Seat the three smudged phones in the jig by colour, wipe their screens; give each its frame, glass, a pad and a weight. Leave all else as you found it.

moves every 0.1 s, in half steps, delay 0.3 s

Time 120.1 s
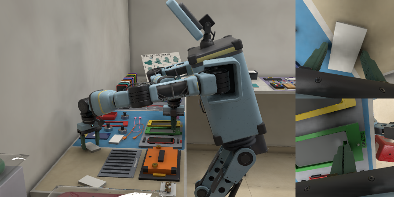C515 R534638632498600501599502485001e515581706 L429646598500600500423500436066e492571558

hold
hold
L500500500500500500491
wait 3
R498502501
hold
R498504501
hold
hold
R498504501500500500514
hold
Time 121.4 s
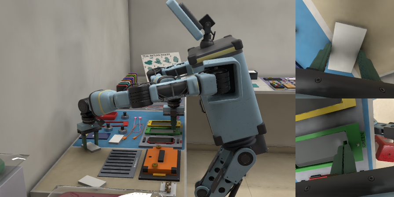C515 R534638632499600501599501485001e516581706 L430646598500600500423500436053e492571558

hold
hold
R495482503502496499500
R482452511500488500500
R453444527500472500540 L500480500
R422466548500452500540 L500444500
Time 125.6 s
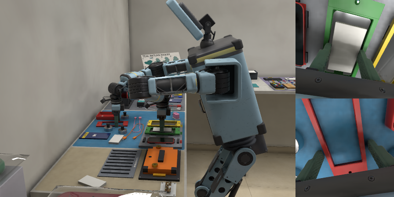C515 R455646681499600500502500600090e519574720 L521640635500600501515499599053e492564566

R500498500
hold
R500500500500500500492
R500500500
hold
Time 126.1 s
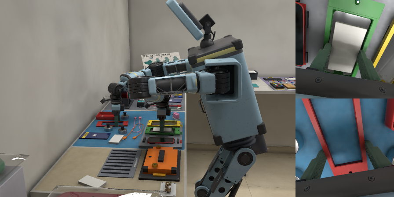C515 R455646681500600501502499600077e518573720 L521640635500600500515500599053e492564566

hold
hold
hold
R500498500
hold
hold
hold
L500502500500500500513
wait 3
L495484497500496500500
L484448496500488500500
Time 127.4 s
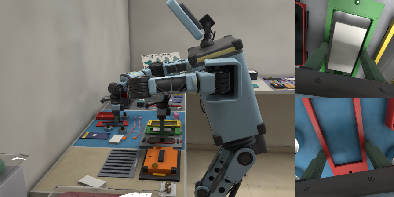C515 R455646681500600501502499600077e518573720 L521640635500600500515500599066e492564566

R500478500 L454436490501470502500
R502440499 L416454481500442500500
R526420495500502500500 L389478472500424500500
R565426487 L380492470500418500500
R601450481499504498500 L380500470500418500500e505496464
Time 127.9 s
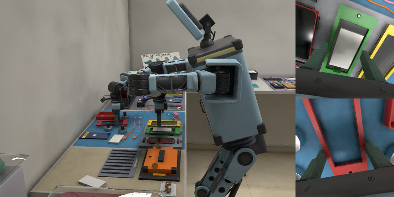C515 R455642681500600501502499600077e518573720 L515631633500600500498500600066e491559562

R620474478499504498500 L380500470501418502500
R629494471499506498500e530490550 L378498471501418502500
R628502461499506498500 L378500471500418500500
R620502445499504498500 L391498473500426500500
R610500425499504498500 L411498478501440502500
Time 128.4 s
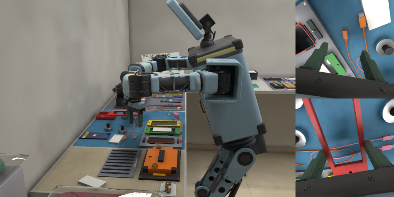C515 R477628676499600501505499600077e524564734 L482629625500600500429500571066e492558551

R593502407499506498500 L444502486501462502500
R572500391 L478504494501484502500
R557498381500504500500 L496502499
R547500375e453506386
R543500375499504498500e459506379
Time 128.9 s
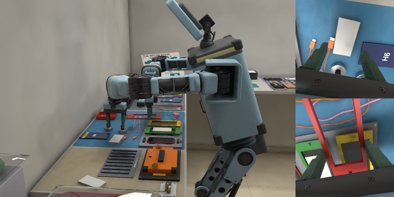C515 R505629657499600501510499599077e524565733 L460629620501600500403500525066e492560551

R541500375 L500500500500500500500
R541504375498502501500
R537504378499504502500 L501496502
R532520402
R519542441
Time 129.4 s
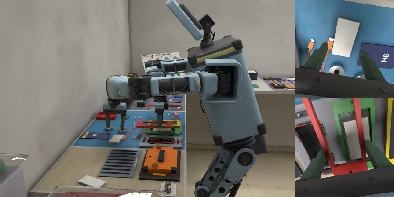C515 R517629624500600501513499599077e512568703 L459630620500600500403500524066e492560551

R506542478
R501524496
hold
hold
hold
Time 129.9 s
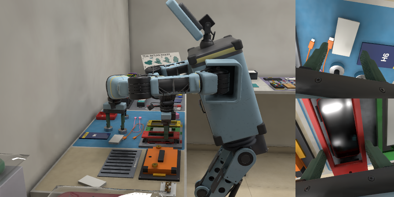C515 R523636606499600501515499599077e512573681 L460629620500600500403500524066e492560551

R501504502 L500528500
R501508502 L500556500
R500512500 L502564499
R498514501 L499552498
R500518500 L500542500
R500522500 L500534500
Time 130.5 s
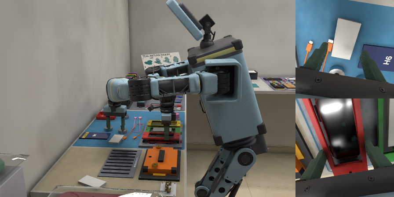C515 R523638606499600501515499599077e512574681 L460635620500600500403500524066e492563552

L500520500
R500504500
R500502500
L500500500500500500481
hold
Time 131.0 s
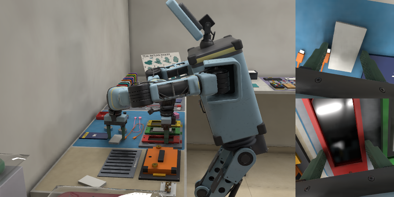C515 R523642606499600501515499599077e512576680 L460646620500600500403500524066e493569553

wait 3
L500500500500500500491
hold
hold
R500502500500500500511
hold
hold
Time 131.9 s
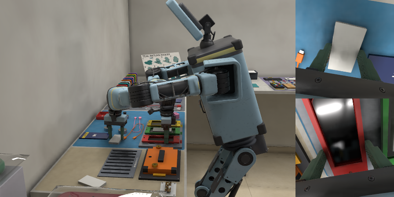C515 R523642606499600501515499599077e512576680 L460646620500600500403500524053e493569553

hold
R497480505
R492446510500502500500
R480434534
R461448569500504500500
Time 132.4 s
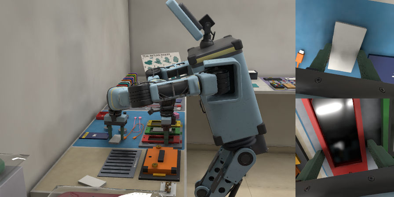C515 R523642606499600501515499599088e512576680 L460646620500600500403500524053e493569553

R445470596500506500460 L500500500
R438486608500506500460
R438498608500504500460
R438500608502506499471
R438500608502506499500
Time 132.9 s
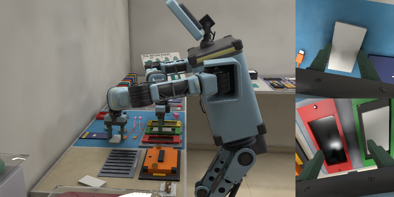C515 R515629619499600501518500598081e511568695 L460646620500600500403500524053e493569553

R436500608500506500500
R436500608500506500500 L500480500e499482498
R438500608500506500500 L501446502
R438498608500506500500 L515420510500510500500
R438500608502506499500 L542416526499526498500
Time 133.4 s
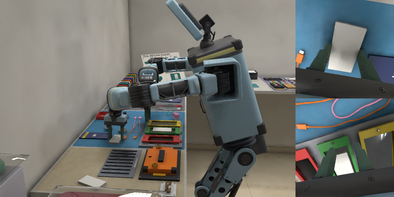C515 R498629649499600501523500597037e518566722 L460646620500600500403500524053e493569553

R438500608502506499500 L568436546499544498500
R436500608500506500500 L588468559500558500500
R436500608501506502500 L601494566500564500500
R437498606501504502500 L604500569500566500500
R445498596501504502500 L603500567500566500500
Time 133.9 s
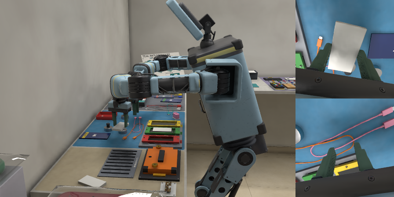C515 R482628678500600501528499596037e528564739 L468628625500600500409500542053e492559553

R456500576500504500500 L603500566500566500500e501494564
R472500549 L603500567500566500500e503494572
R487500522 L603500567500566500500e507500579
R497500505 L605502567499566498500e512504584
L603500567499566498500
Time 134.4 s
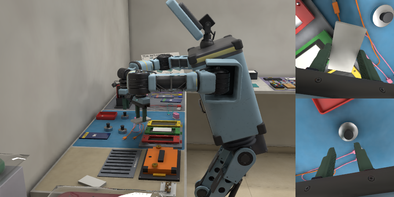C515 R467628705500600500532500595037e532564744 L496627643500600500450500587053e491558567

L588512557502556499500
R500502500 L557532536502536499500
L527534516500518500500
L507518504
hold
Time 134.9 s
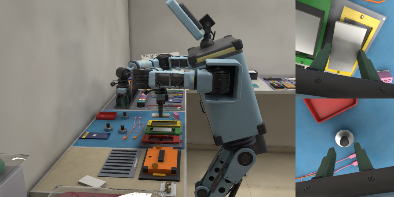C515 R465628708500600500533500595037e532564744 L523628660500600500507500600053e495559588

hold
hold
R500520500 L500512500
R500540500 L500524500
R500544500 L500530500
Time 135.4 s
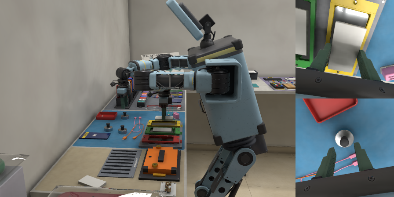C515 R465628708500600500533500595037e532564744 L526633662500600501515499599053e496561592

R499536498 L500526500
R499532498e497506495 L500522500
R500530500 L500516500
R500516500501500502500
hold
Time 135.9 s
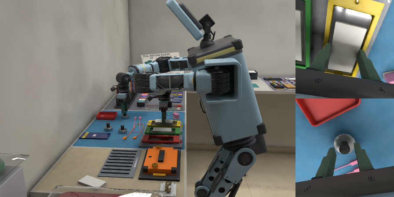C515 R465637708500600500533500595037e532568743 L526639662500600501515499599053e497565592

hold
R500500500500500500463
hold
hold
hold
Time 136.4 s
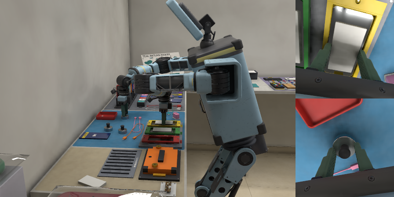C515 R465640708499600501533500595037e532569743 L526640662500600501515499599053e497566592

hold
hold
L500502500500498500513
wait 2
L501500502500500500500
hold
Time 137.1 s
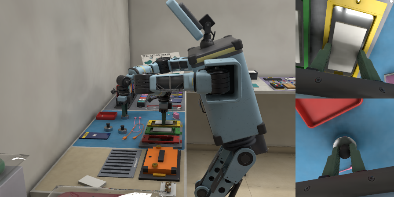C515 R465640708499600501533499595021e532569742 L526640662500600501514499599053e497566593

hold
hold
hold
L495482497
L486450495
R500478500 L458440489
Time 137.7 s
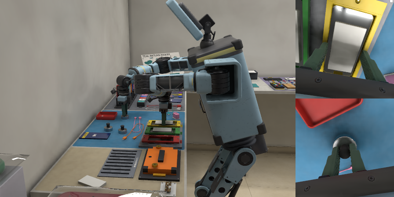C515 R465640708499600501533499595021e531569742 L526640662501600501514499599066e497566593

R502438499 L420458478
R520414482 L394478469500500500472
R556420456 L383490465
R586448435 L383498465
R600474425 L383500465
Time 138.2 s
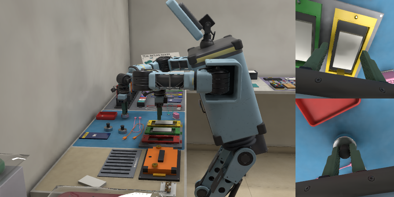C515 R465635708499600501533500595021e532566743 L517630660500600501514499599066e495560587

R607494421 L383500467500498500500
R611500418499498498500 L382500468
R609500419e495498495 L397500470500500500500
R609500419e483498484 L418502474
R609500419500500500500e474504474 L448502485
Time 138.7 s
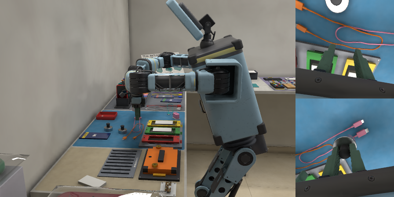C515 R487623691499600501533499595021e537561749 L485629651501600501514499599038e492560575

R611500418e464510460 L478502496
R593510431e463514456
R560532455
R531538477
R510518491
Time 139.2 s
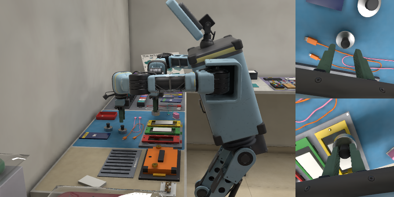C515 R515623669498600501532499595021e532562743 L466630646501600501514499599038e492561574

R503504497 L500500500
hold
R500498500
R500502500 L500510500
R501510502500498500500 L500528500500498500500
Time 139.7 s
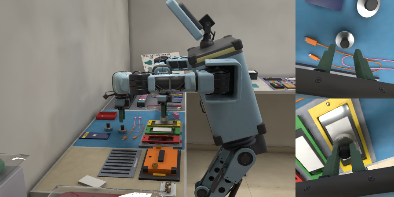C515 R524629663498600501532499595021e528567738 L467630646501600501514499599038e492561574

R501516502 L500540500
R500514500 L500538500
R500510500 L498534501
L500532500
L500524500
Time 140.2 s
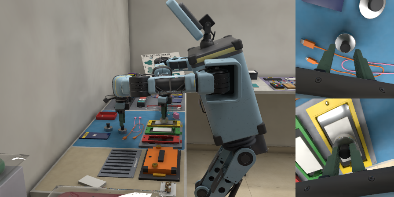C515 R524632663498600501531499595021e528568738 L467636646501600501513499599038e492564574

hold
hold
L500498500500500500462
hold
L500500500
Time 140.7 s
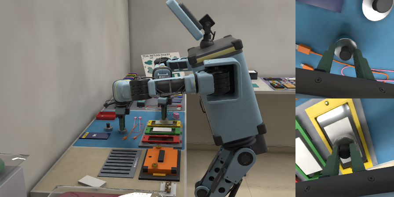C515 R524633663498600501531500595021e528569738 L467642646501600501513499599038e493568576

hold
hold
hold
R500502500499500498517
hold
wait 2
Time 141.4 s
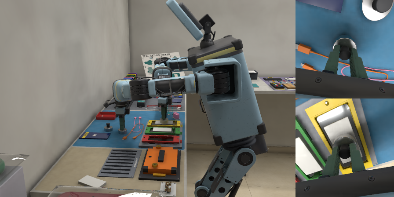C515 R524633663498600501531500595021e528569738 L467641646501600501513499599021e493568575

R498482509500502500500 L500478500
R499450525500506500500 L502440501
R497442559501514502476 L522414498
R496466601500522500500 L559414490e494442464
R495490628500530500500 L594436481e495452458
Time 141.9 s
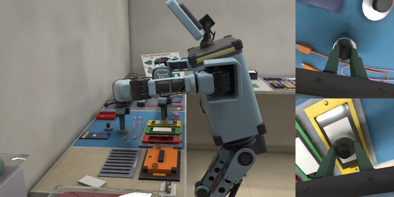C515 R524632663499600501531499595038e529568739 L467640646501600501513499599021e493567575

R497500635500532500500 L618468476e497470459
R502502632500532500500 L628494474499498498500e499488465
R509500632500532500500 L631500471e500492475
R515498633502532499500 L631500473e500494485
R522500635502532499500 L634502474e499498498
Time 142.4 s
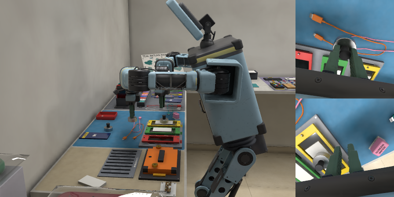C515 R523624690499600500551500586014e553562760 L484623643500600501513499599021e491555566

R526500634502532499500 L610514479e500506508
R529500631502532499500 L569538486e499522511
R527500630500532500500 L533540493e500524508
R527502631500532500500 L514522496e501514504
R527500631502532499500 Le500502500
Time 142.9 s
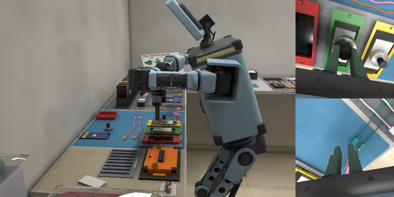C515 R528624726500600500574500567014e589560771 L517624635500600501512499599021e491555563

R529500631502534499500
R528498633502534499500
R527498631502532499500
R527500631502532499500e518506497
R529502631500532500500
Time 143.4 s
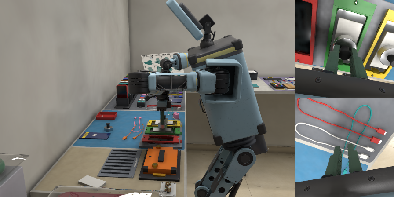C515 R536624761500600500591500542014e612558769 L522630634501600500512499599021e491558564

R527500630500532500500
R529502631502532499500
R527500630502530501500
R526500626502530499500 L500498500
R521506608502526499500
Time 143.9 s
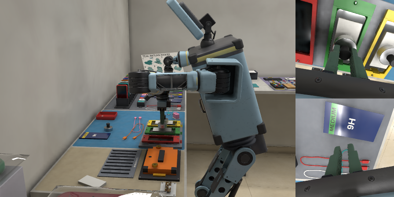C515 R545624796500600499599500513014e615558769 L522629634501600501512499599021e492558564

R513526579502520499500
R507534548502512499500
R501522520
L500498500
hold
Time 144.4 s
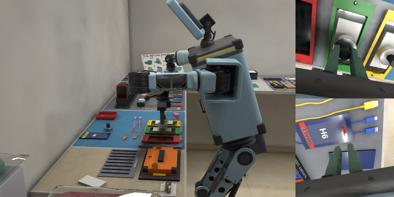C515 R552626826500600499599500487014e604559771 L522629634501600501512499599021e492558564

R500500500
R500510500 L500502500500500500507
R500534500501500502500 L500510500500498500500
R498550501 L500516500
R498548501 L500516500
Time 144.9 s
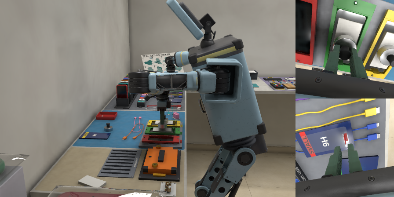C515 R552628829500600500599500485014e601559771 L522629634501600501512499599021e492558564

R498540499 L500512500
R500534500
R502526499501500502497
R500510500
R500498500500500500497
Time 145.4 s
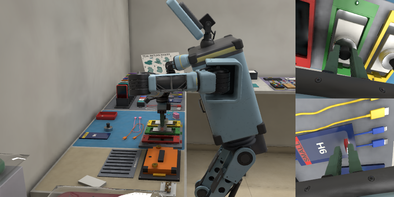C515 R552639829499600500599501486014e598561771 L522633634501600501511499599021e492560565

R498492501
R500492500500500500497
R500494500
R500494500
R500492500
